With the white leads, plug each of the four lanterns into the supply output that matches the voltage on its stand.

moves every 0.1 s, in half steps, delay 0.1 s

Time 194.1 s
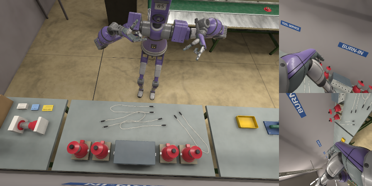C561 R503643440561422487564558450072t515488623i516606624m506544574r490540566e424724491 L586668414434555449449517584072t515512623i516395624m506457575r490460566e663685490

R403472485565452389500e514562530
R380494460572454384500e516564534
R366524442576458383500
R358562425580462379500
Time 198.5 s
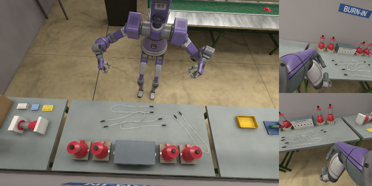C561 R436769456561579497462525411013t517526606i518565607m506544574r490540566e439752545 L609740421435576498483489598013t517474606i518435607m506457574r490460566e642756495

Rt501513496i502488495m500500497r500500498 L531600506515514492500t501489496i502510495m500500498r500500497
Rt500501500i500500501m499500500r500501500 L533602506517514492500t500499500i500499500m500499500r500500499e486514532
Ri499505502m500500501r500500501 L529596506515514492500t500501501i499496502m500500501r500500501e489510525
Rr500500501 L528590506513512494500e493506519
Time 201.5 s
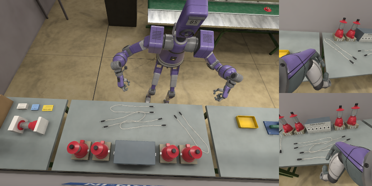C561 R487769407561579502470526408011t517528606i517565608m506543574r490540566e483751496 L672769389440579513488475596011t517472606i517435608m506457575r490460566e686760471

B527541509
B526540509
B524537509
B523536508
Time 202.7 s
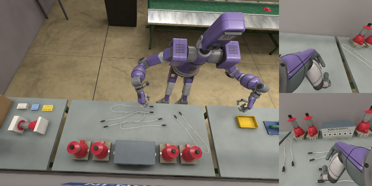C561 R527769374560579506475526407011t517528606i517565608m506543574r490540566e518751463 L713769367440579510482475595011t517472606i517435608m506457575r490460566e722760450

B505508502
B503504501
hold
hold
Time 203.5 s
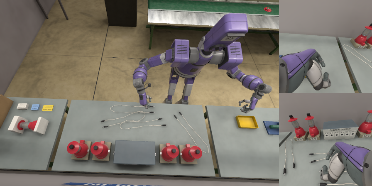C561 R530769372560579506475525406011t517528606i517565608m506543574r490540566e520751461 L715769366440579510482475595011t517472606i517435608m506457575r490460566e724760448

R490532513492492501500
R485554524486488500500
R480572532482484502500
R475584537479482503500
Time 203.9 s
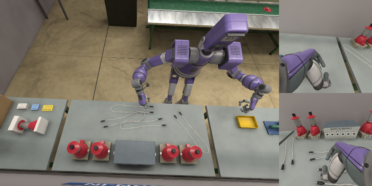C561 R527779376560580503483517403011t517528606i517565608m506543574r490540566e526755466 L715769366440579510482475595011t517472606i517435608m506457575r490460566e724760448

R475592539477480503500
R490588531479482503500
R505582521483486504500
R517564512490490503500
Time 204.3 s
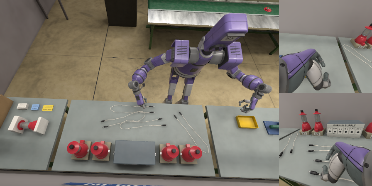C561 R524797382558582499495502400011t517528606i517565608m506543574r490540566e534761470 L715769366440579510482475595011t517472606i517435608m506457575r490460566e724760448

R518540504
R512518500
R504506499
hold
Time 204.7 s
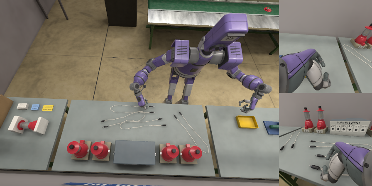C561 R527803383557582498497500400011t517528606i517565608m506543574r490540566e536762470 L715769366440579510482475595011t517472606i517435608m506457575r490460566e724760448

R500500500
R502502500
R510508499
R520516501500498500500
R530524500
R536530501
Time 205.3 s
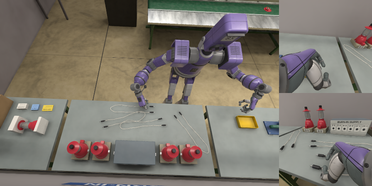C561 R530806383557582499498500400011t517528606i517565608m506543574r490540566e539763470 L715769366440579510482475595011t517472606i517435608m506457575r490460566e724760448

R534532500
R526528499
R518524498
R510518499
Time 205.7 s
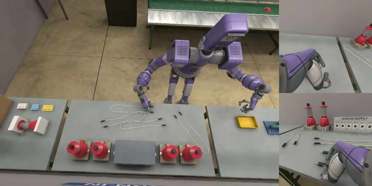C561 R536811383557582499498500400011t517528606i517565608m506543574r490540566e543765471 L715769366440579510482475595011t517472606i517435608m506457575r490460566e725760448

R506510501
R502504500
hold
hold
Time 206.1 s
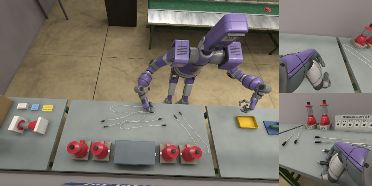C561 R537813383557582499498500400011t517528606i517565608m506543574r490540566e543766471 L715769366440579510482475595011t517472606i517435608m506457575r490460566e724760448

Rt500503500i500497500
Rt500505500i501495500
Ri501495500
Ri501495500
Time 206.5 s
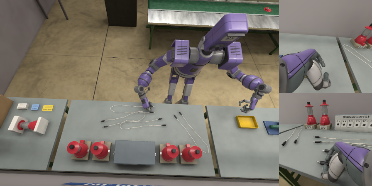C561 R537813383557582499498500400005t517532606i518561608m506543574r490540566e543766471 L715769366440579510482475595011t517472606i517435608m506457575r490460566e724760448

Ri500495500
Rt500501500i500495500
Ri500495500
Rt501502499i501497498
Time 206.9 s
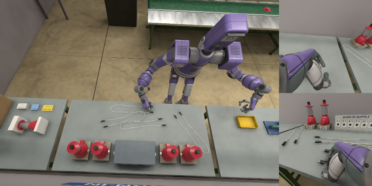C561 R537813383557582499498500400002t517533607i518557609m506543574r490540566e543766471 L715769366440579510482475595011t517472606i517435608m506457575r490460566e724760448

Rt500506497i501494496m500500497r500500497
Rt501509496i502492495
R500498500t500506497i501494497m500500497r500500497
R500482500500502500500t501505498m500500497r500500497
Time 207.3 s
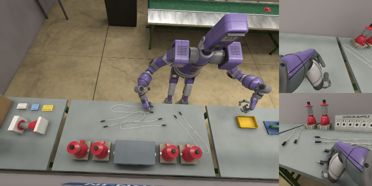C561 R537813383557582499498500400001t517534606i519556608m506543571r490540563e543766471 L715769366440579510482475595011t517472606i517435608m506457575r490460566e724760448

R499466496500506498500m500500497r500500497
R498452486502516496500t501503499i501496498m500500497r500500497
R497448475504526497500m500500497r500500497e506504501
R497452463507532495500m500500497r500501498e511508493
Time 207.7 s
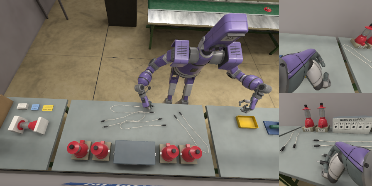C561 R536804380558581494488502401001t518534606i519556608m506544568r490540559e543765472 L715769366440579510482475595011t517472606i517435608m506457575r490460566e725760448

R496464457507536493500t500504498i500495498m500500497
R496472455509536493500t500505497i500494497m500501498r500501499
R496476457509538493500t500503498i500496498m500501498r500501499
R497476457509538495500i501496498m500501500
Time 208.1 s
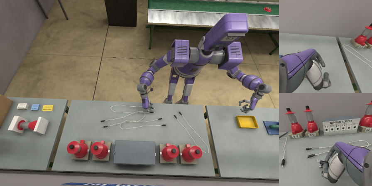C561 R535797371559579484463509408001t518534606i518556608m506544564r490542558e545768469 L715769366440579510482475595011t517472606i517435608m506457575r490460566e724760448

R497476457507536495500t500504498i501495497
R496478455507536495500
R496480453509538493500m500500499r500501499
R496486455509538493500
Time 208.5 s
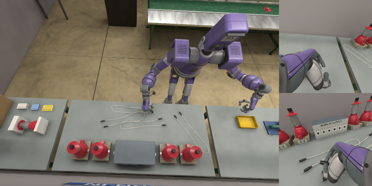C561 R534793361557578473441516421001t517534606i519556608m507545565r490542557e548771461 L715769366440579510482475595011t517472606i517435608m506457575r490460566e724760448

R496488453509538495500
R498492455507536495500t501503499i501496498
R498494453507536495500m500500501r500500501
R498500453509536495500
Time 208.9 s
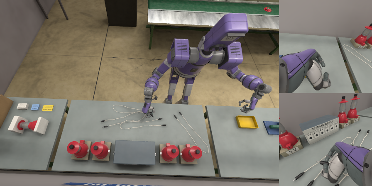C561 R534791352552577463423523440001t518534606i519556608m507545564r490543557e552774451 L715769366440579510482475595011t517472606i517435608m506457575r490460566e724760448

R496504451509538495500r500499501
R496508451509538495500
R498510451509538493500e520504440
R496510451507536495500e505498446
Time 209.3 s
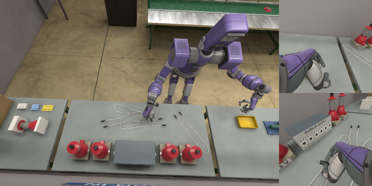C561 R533792341544578455412530464001t518534606i519556608m507545565r490542558e557776438 L715769366440579510482475595011t517472606i517435608m506457575r490460566e724760448

R497514449507536495500e507496444
R497514447509536495500e506492440
R499514445509536495500e502488438
R498516441509534495500t500504498i501495497e498482435
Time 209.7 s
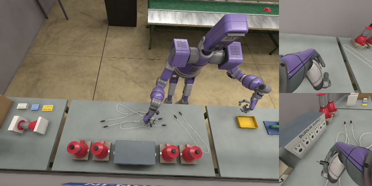C561 R531796329534579449407535492001t518534606i519556608m507545565r490542558e558775426 L715769366440579510482475595011t517472606i517435608m506457575r490460566e725760448

R498520435507532495500t500503499i500496498e493478432
R497518443504524497500t500504498i500495497e495478443
R497514457502514498500t501505498i501494497m500500499r500501499e501484458
R499506478t501506497i501494496e503490478
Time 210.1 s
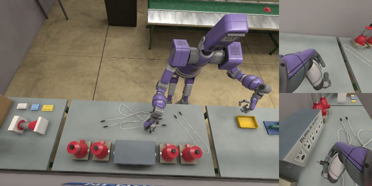C561 R531799318528580447408537507001t517534606i519556608m507545564r490543557e558770414 L715769366440579510482475595011t517472606i517435608m506457575r490460566e725760448

R501504492500502500500t501503499i501496498
hold
Rm500500501
Rr500499501
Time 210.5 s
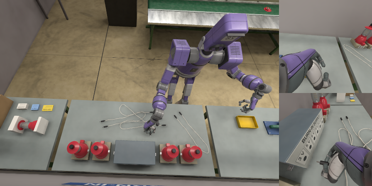C561 R531799318528580447407537507001t518534606i519556608m507545564r490543557e558770413 L715769366440579510482475595011t517472606i517435608m506457575r490460566e724760448

R499500490
R499500480
R500498468500502500500
R501500464
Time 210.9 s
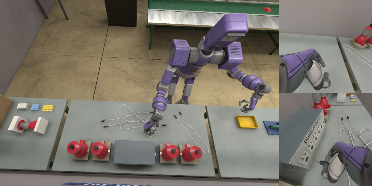C561 R531799314528580447408537508001t518534606i519556608m507545565r490542558e558768410 L715769366440579510482475595011t517472606i517435608m506457575r490460566e724760448

R500500466
R499500474
R498500482
R498500486
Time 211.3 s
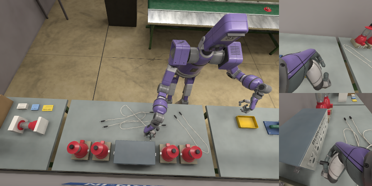C561 R530799308528580447408537508001t518534606i519556608m507545565r490542558e558766405 L715769366440579510482475595011t517472606i517435608m506457575r490460566e724760448

R500500488
R500500488
R499500490
R499498492
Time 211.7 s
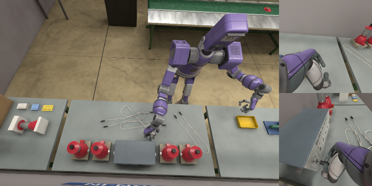C561 R530799306528580446408537508001t518534606i519556608m507545565r490542558e558764402 L715769366440579510482475595011t517472606i517435608m506457575r490460566e724760448

hold
R501500496t501504498i501495497
Rt501505498i501494497m500500499r500501499
Rt501506497i501494496
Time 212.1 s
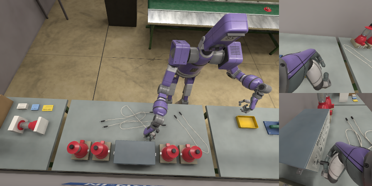C561 R530799305527580446408537508001t517534606i519556608m507545564r490543557e558764402 L715769366440579510482475595011t517472606i517435608m506457575r490460566e724760448

Rt501509496i501491495
Rt503517490i504483488m500500501r500500501
Rt504526482i506476480
R503500494t505527481i507475479m499500500r499500500
R501500490500502500500t505528480i507474478m500500499r500500499
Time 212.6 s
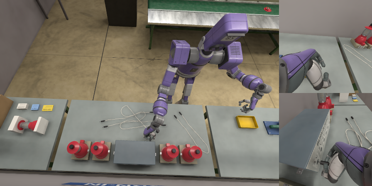C561 R530799305527580446408537508001t517535606i518556608m507545565r490543558e559764402 L715769366440579510482475595011t517472606i517435608m506457575r490460566e724760448

R502500488502504500500r500500498
R502500486502506500500m500500499
R502500486502508500500i507473477e498488484
R502498484502508500500e492486483
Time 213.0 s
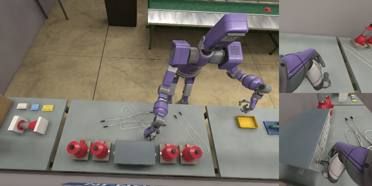C561 R531799304526580446408537511000t517536606i518557609m506545563r490543556e559762400 L715769366440579510482475595011t517472606i517435608m506457575r490460566e724760448

R500496482502506500500e490484481
R501498480502506500500e493482479
R501496478502508500500t506526482i507473476
R501498480502508500500
